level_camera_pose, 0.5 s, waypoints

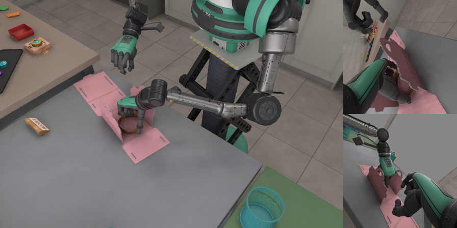R -165 643 795, -11 90 -42, -24 -43 -87, 22, tips 16 21 107, 17 73 108, 6 44 75, -10 40 66, -21 39 59. L -147 740 649, -26 95 -19, 63 2 -78, 61, tips 15 5 125, 14 -96 126, 6 -45 63, -10 -43 56, -22 -42 51. Base. Camera 762, 0 73 68, 100 0 0
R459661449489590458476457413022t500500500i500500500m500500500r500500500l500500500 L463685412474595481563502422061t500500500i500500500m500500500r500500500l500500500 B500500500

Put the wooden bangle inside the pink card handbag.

L463685412474595481563502422066t500503500i500497500m500501500r500501500
